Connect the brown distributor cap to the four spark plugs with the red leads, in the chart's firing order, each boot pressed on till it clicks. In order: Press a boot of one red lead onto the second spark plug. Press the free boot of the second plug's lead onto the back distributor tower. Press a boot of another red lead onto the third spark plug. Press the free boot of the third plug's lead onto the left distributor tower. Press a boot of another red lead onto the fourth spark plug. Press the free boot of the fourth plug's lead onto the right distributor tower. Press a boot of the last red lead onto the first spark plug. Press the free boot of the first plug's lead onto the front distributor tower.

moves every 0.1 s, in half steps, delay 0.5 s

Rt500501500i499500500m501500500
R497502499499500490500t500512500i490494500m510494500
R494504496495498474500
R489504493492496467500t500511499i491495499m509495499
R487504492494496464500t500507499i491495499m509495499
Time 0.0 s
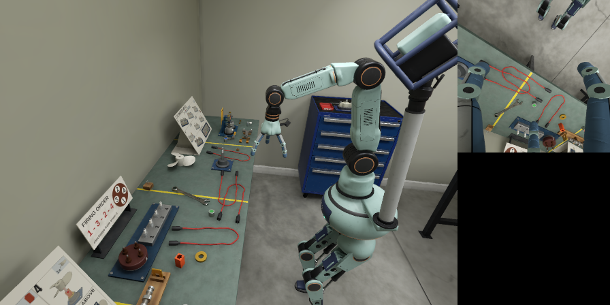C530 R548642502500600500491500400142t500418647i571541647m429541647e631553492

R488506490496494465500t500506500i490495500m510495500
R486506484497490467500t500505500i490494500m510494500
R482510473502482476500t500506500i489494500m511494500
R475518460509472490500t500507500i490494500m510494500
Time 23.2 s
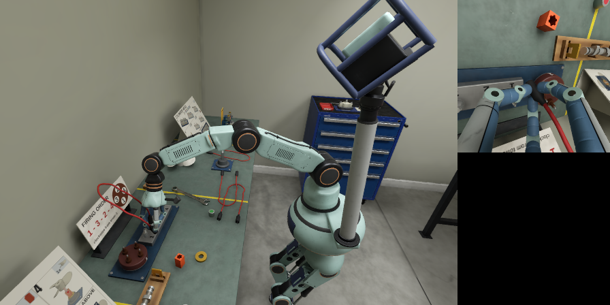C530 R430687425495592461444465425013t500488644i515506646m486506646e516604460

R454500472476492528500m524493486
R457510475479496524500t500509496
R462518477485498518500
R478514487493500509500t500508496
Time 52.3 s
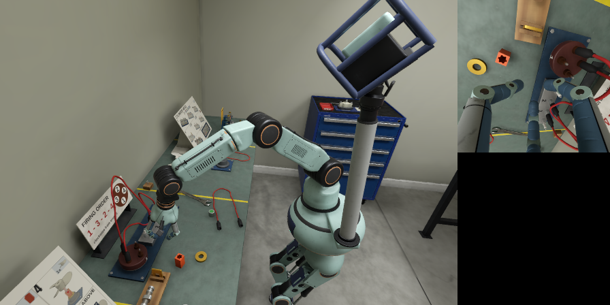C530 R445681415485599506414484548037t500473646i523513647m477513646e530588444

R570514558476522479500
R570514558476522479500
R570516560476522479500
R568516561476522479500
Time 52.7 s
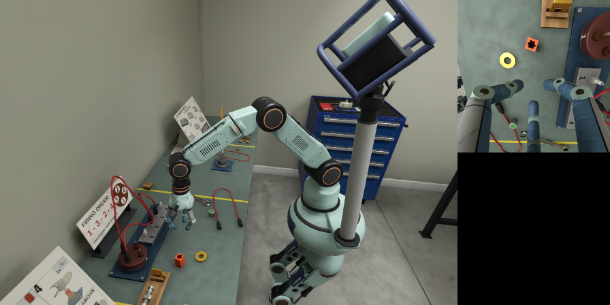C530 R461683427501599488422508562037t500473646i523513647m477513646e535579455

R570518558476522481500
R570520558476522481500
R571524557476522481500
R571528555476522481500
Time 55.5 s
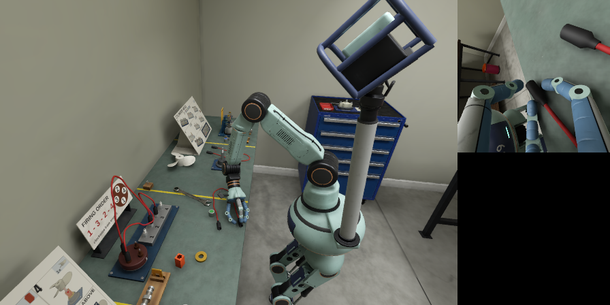C530 R517711460517562423488579560034t500473646i522510646m477510646e530589495

Rt500512495i484495492m516495492
R500504500t500510495i484496492
Rt500509496m515496493
R500504500501500502500
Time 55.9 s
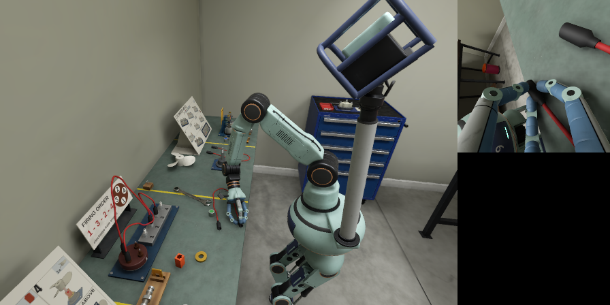C530 R517712460517562423488579560018t500482647i516505646m484505646e529590496

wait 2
R501484502t500511495i482495490m517495491
R503462503501498502500t500512494i480494489m519494490
R511442507498490511500i480493488m520493488
R519436510497482520500t500509495i479493488m521493488
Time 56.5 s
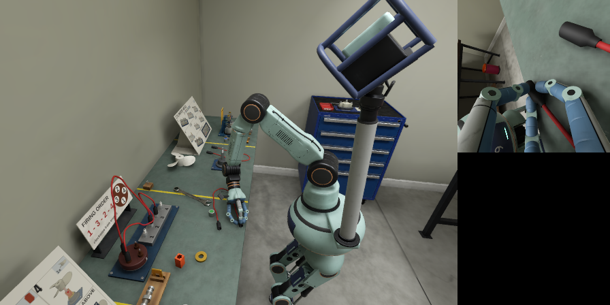C530 R517712460516562423487579560015t500484645i515503645m485504645e529590496

R524438513497476527500
R524444515495474527500t500508496
R527446516495474527500
R530446519495474527500
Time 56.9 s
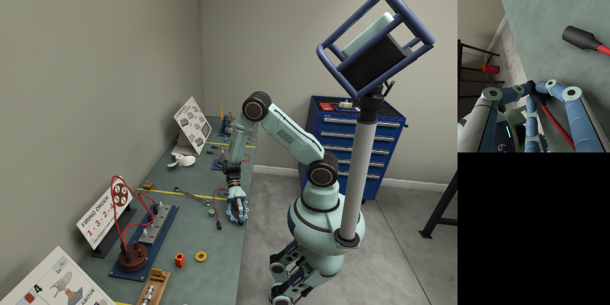C530 R517709460516562423486579560013t500486644i514504645m485504645e531587495

R535446520492474526500
R535448520492474524500m522494488
R535452520492472524500
R535452521492472524500t500507497
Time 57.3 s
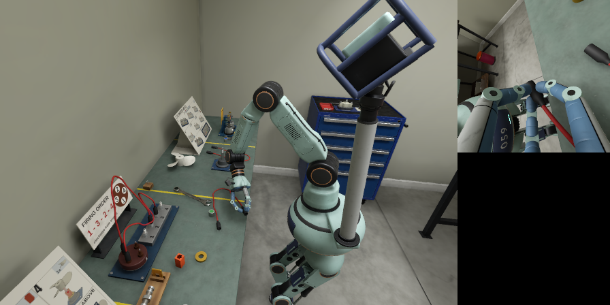C530 R522695463517563424463575554012t500487644i514504645m485504645e541576493

R536452523492472524500i478493487
R535452521492472524500
R531450521489472523500
R524448521488472521500
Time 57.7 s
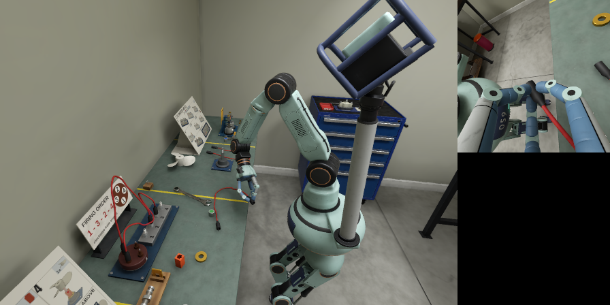C530 R529683467518563424438567541012t500487644i514504645m485504645e552567491

R513444519489472523500i478494487m522494487
R503440516489472523500
R493440511488472521500m523494487
R482442509488472519500i478493487m523495488
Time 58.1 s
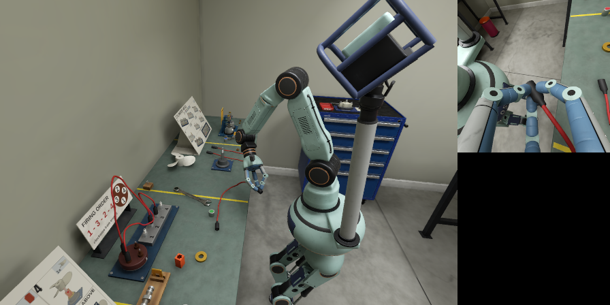C530 R538671473522562425418553519012t500487644i514504645m485504645e564561488

R468446505486470520500m522496488
R458452500487470522500t500506497
R450456497489470523500m523496487
R447458494491470522500
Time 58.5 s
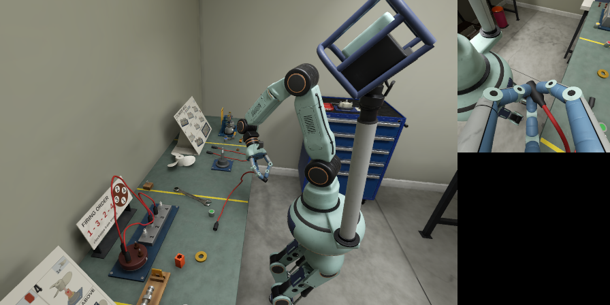C530 R540660476527560425408540500012t500487644i514505645m485504645e569558485

R442462493495472523500
R440466492498474524500
R439468490501474525500
R435472489504474528500i478493486
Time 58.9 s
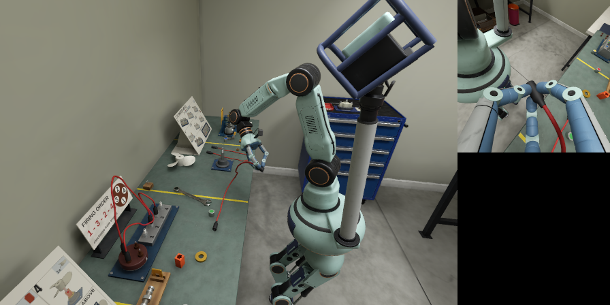C530 R534648478534558426406524476012t500487644i514505645m485504645e569558483

R435478489508476527500m524497487
R437484489510478528500
R437488491513480529500
R437494491515482529500t500505498
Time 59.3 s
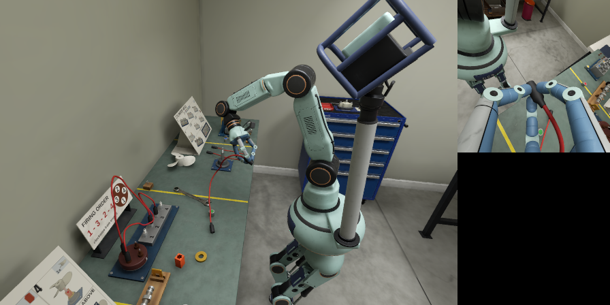C530 R522639476539562432411507455012t500487644i514505645m485504645e565559482

R438500492516482528500i477493486
R439504494519484529500m524497487
R437510495519488529500
R430518495522492531500
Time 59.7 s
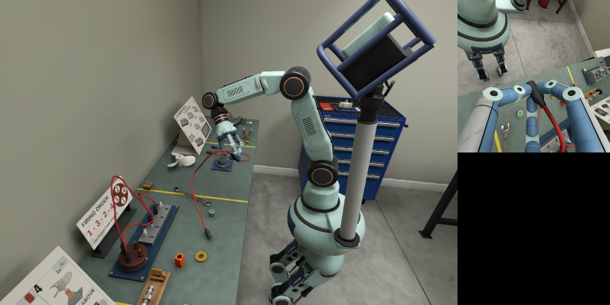C530 R507634474538574444422492438012t500487644i514505645m485505645e561560480

R423530498523500528500
R415540499523510528500
R411552500520518525500
R413558501515522524500t500504498
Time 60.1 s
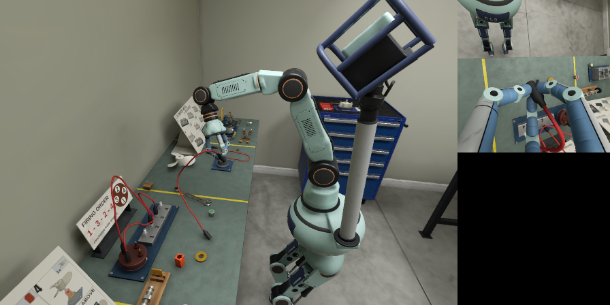C530 R493635473527587459434485426012t500487644i514505645m485505645e559561478

R415568505512524521500
R419572505509526520500m525497486
R421574505506528521500
R425574505500530523500
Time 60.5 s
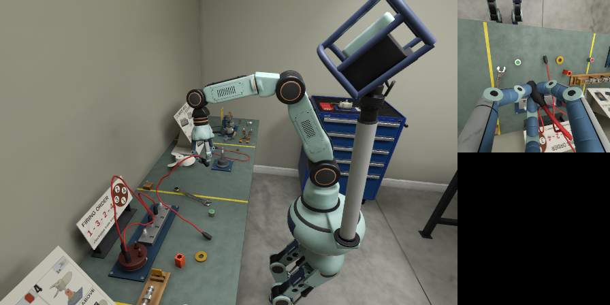C530 R476641473509596474438485423012t500487644i514505645m485505645e555563475

R434570506494528525500
R443564506489526527500i477495486
R451556505487524528500
R458552507484524527500i475497486m523494486
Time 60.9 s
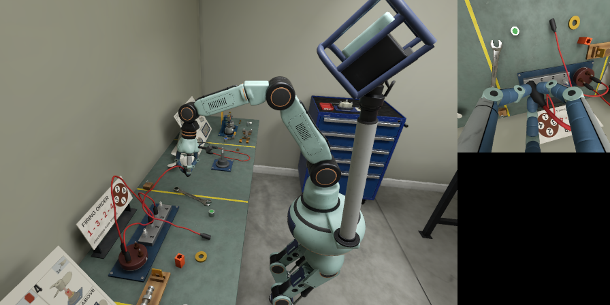C530 R454657474488598485427481435012t500487644i514505645m486506645e543570474

R460552508484526527500t500503499
R462554507485528524500i474499487m521491486
R467556503488530521500t500502499m521490486
R475552502491530516500t500502499i474500486
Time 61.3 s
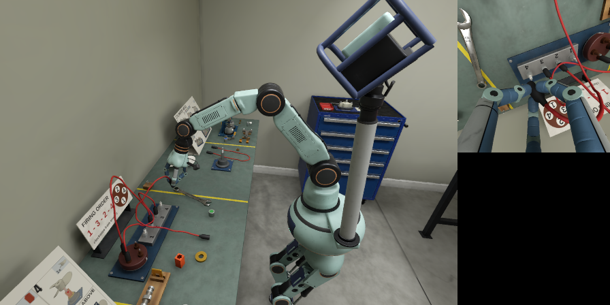C530 R441670474470594485421466449013t500487644i515503645m487507645e538575475

R489532504494520508500m521489486
R497512503i473501486
Rt500502500
Ri473502487
